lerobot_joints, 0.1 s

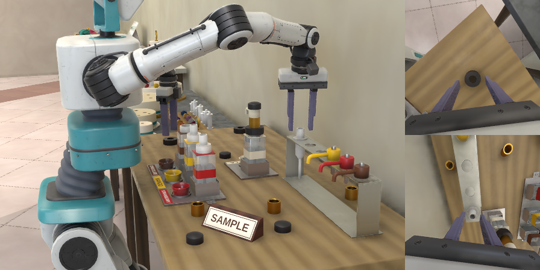R joints 116 17 -125 64 -49 72 -41, 589 -113 989, 5 17 -98, -96 26 0, 44. L joints 83 97 -90 127 86 -84 -1, 300 420 874, 0 0 -100, 51 86 0, 76. Torso joints 342. Base. Camera -25 -1520 1364, 22 94 -25, 97 -23 -3
{"right_j1.pos": 115.8, "right_j2.pos": 17.2, "right_j3.pos": -124.5, "right_j4.pos": 63.9, "right_j5.pos": -49.3, "right_j6.pos": 71.7, "right_j7.pos": -40.6, "right_grip.pos": 35, "left_j1.pos": 82.5, "left_j2.pos": 96.8, "left_j3.pos": -90.1, "left_j4.pos": 126.6, "left_j5.pos": 86.3, "left_j6.pos": -83.6, "left_j7.pos": -0.7, "left_grip.pos": 59, "t1.pos": 341.7, "forward.pos": 0.0, "left.pos": 0.0, "turn_left.pos": 0.0}

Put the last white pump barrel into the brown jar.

{"right_j1.pos": 114.3, "right_j2.pos": 17.5, "right_j3.pos": -124.9, "right_j4.pos": 64.8, "right_j5.pos": -50.3, "right_j6.pos": 69.7, "right_j7.pos": -40.2, "right_grip.pos": 35, "left_j1.pos": 82.5, "left_j2.pos": 96.8, "left_j3.pos": -90.1, "left_j4.pos": 126.5, "left_j5.pos": 86.3, "left_j6.pos": -83.6, "left_j7.pos": -0.6, "left_grip.pos": 59, "t1.pos": 341.8, "forward.pos": -0.1, "left.pos": 0.0, "turn_left.pos": 0.0}
